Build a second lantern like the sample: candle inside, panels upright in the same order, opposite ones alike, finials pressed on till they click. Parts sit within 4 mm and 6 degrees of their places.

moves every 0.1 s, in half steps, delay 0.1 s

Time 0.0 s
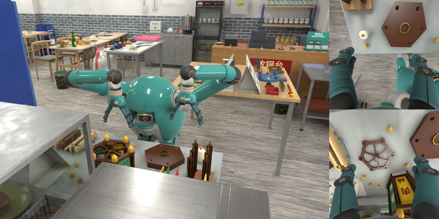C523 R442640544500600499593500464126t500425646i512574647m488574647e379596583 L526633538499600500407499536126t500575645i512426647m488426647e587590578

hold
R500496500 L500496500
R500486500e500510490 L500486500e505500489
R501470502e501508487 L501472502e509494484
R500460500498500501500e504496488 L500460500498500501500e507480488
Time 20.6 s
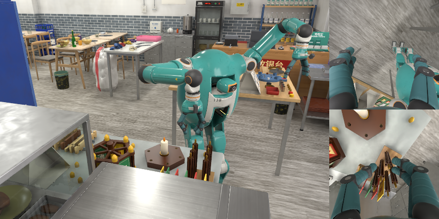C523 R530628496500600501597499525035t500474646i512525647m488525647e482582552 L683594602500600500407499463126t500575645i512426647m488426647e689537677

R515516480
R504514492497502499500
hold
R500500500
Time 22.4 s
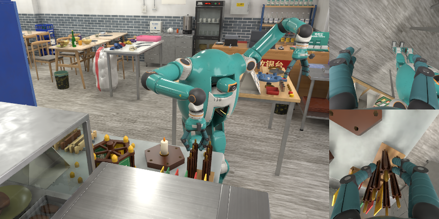C523 R532647495500600500597500524035t500473646i512525647m488525647e483589551 L683594602500600500407499463126t500575645i512426647m488426647e689536677

hold
Rt500506500i500494500m500494500
hold
Rt500506500i500494500
Rt500506500i500494500m500494500
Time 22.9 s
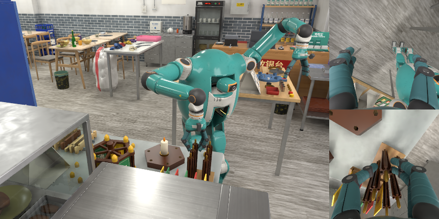C523 R532647495500600500597500524025t500479646i512520647m488520647e483589551 L683594602499600499407499463126t500575645i512426647m488426647e689536677

Rt500506500i500494500m500494500
Rt500506500i500494500m500494500
Rt500501499i500498499m500499499
Rt500513494i500490496m500490496
Rt500525487i500480491m500480491
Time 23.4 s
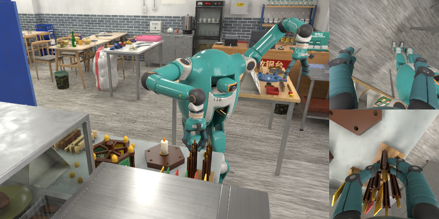C523 R532647495500600500597500524017t500482646i512516647m488517647e483589551 L683594602499600499407499463126t500575645i512426647m488426647e689536677

Rt500533480i500474487m500474487
R500494500
R500484500t500531482m500475488
R500476500i500475488
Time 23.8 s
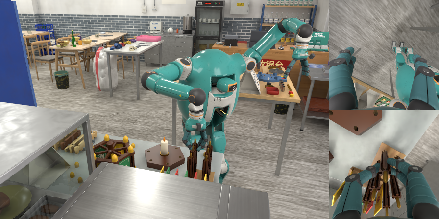C523 R532646495501600500597499524012t500486644i512514646m488515646e483588551 L683594602499600500407499463126t500575645i512426647m488426647e689536677

R500472500
R500472500
R500476500
R500484500
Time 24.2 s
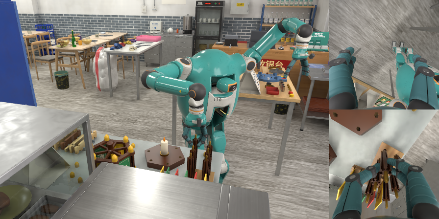C523 R532640495501600500597499524012t500486644i512514646m488515646e483586551 L683594602499600499407499463126t500575645i512426647m488426647e689536677

hold
hold
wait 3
R503500501
hold
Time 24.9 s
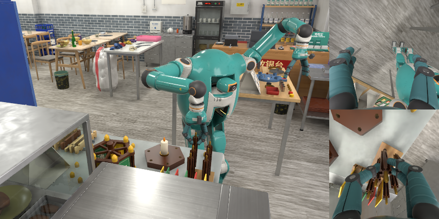C523 R532639495500600500597500524012t500486644i512514646m488515646e483586551 L683594602500600499407499463126t500575645i512426647m488426647e689536677

hold
hold
R497492509500506500500
R492482520500510500500
R484466537500512500500
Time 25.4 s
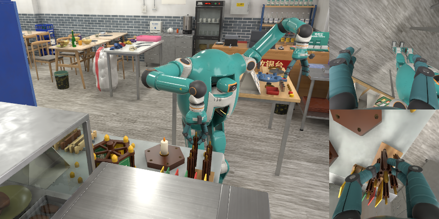C523 R532638496500600500598500521012t500486644i512514646m488515646e481585552 L683594602499600500407499463126t500575645i512426647m488426647e689536677

R478454556502512499500
R468452570502516499500
R462456579502522499500
R455468583502522499500
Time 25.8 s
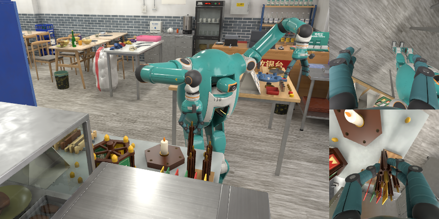C523 R526628509501600500599499510012t500486644i512514646m488515646e470579562 L683594602499600499407499463126t500575645i512426647m488426647e689536677

R449478585502520499500
R445488586502520499500
R445496586502520499500
R442504585503520498500
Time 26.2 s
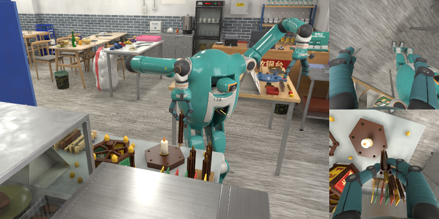C523 R515624528502600499600498494012t500486644i512514646m488515646e458569581 L683594602499600500407499463126t500575645i512426647m488426647e689536677

R441514581503520498500
R438528573502520499500e476458601
R439540568502520499500t500529483i500474487m500474487
R446546556502520499500
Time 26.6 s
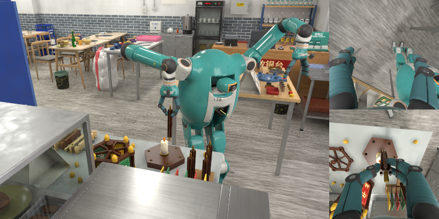C523 R503629545503600500598497479012t500486644i512514646m488515646e452559603 L683594603499600499407499463126t500575645i512426647m488426647e689536677

R457548544503516501500
R474540525500512500500
R488528511500508500500
R497514502
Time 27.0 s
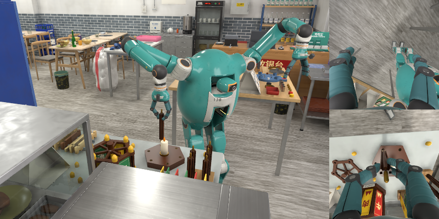C523 R495638553503600500595497469012t500486644i512514646m488515646e452556611 L683594602499600499407499463126t500575645i512426647m488426647e689536677

hold
R500500500
hold
R500502500
R500504500
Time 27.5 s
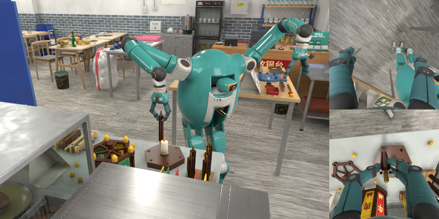C523 R495640553503600500595497468012t500486644i512514646m488515646e452556610 L683594602499600499407499463126t500575645i512426647m488426647e689536677

R500508500
R500510500
R502510499
R502510499
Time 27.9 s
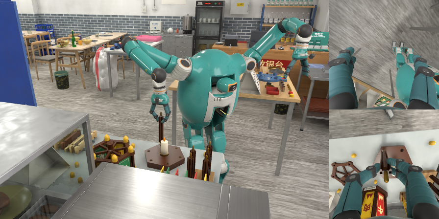C523 R495642553503600500595497468012t500486644i512514646m488515646e452556609 L683594602500600499407499463126t500575645i512426647m488426647e689536677

R500510500
R500510500
R500510500
R500510500
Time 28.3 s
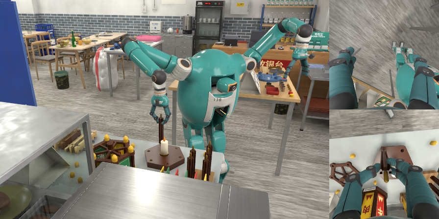C523 R495644553503600500595497468012t500486644i512514646m488515646e452557608 L683594602500600499407499463126t500575645i512426647m488426647e689536677

R500510500
R500510500
R500510500
R500510500
